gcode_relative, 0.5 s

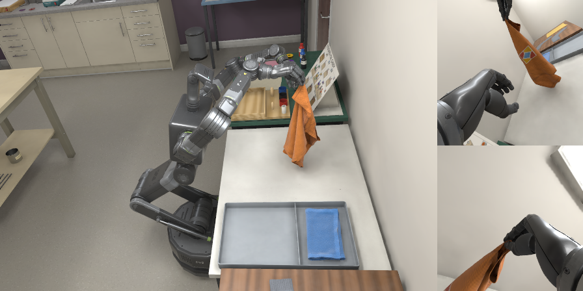R 585 -60 512, 71 0 -71, 71 0 71, 0, tips 14 41 125, 21 50 126, 2 47 125, -13 47 122, -28 49 109. L 536 270 303, 25 -43 -87, -43 75 -50, 32, tips 15 -23 124, 21 -70 125, 4 -71 126, -12 -71 122, -27 -73 109. Base. Camera 576 -1492 1305, -21 76 -61, 98 17 -13

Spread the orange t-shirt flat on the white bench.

T2 G91 G1 X0.0 Y0.3 Z-0.5 A0.0 B0.0 C0.0 S32.9
